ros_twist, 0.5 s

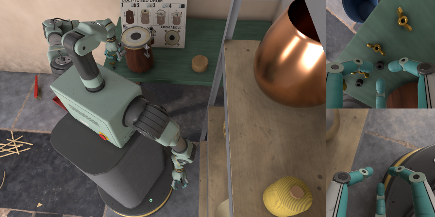R 88 -314 333, -34 -25 -91, -28 95 -15, 36, tips 0 -26 146, 22 13 147, -22 13 147. L 454 407 783, -1 1 -100, 98 20 -1, 34, tips 0 25 133, 21 -13 133, -22 -12 132. Base. Camera -224 -478 1839, 42 33 -85, 56 -83 -4

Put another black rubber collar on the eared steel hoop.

right_twist: {linear: {x: 0.000, y: 0.000, z: 0.000}, angular: {x: 0.00, y: 0.00, z: 0.00}}
right_gripper: {position: 0.036}
right_thumb: {thumb_x: 0.000, thumb_y: 0.000, thumb_z: 0.000}
right_index: {index_x: 0.000, index_y: 0.000, index_z: 0.000}
right_middle: {middle_x: 0.000, middle_y: 0.000, middle_z: 0.000}
left_twist: {linear: {x: -0.002, y: 0.002, z: -0.011}, angular: {x: -0.02, y: 0.00, z: -0.09}}
left_gripper: {position: 0.024}
left_thumb: {thumb_x: 0.000, thumb_y: -0.018, thumb_z: 0.000}
left_index: {index_x: -0.013, index_y: 0.007, index_z: 0.000}
left_middle: {middle_x: 0.015, middle_y: 0.007, middle_z: 0.002}
cmd_vel: {linear: {x: 0.000, y: 0.000}, angular: {z: 0.000}}
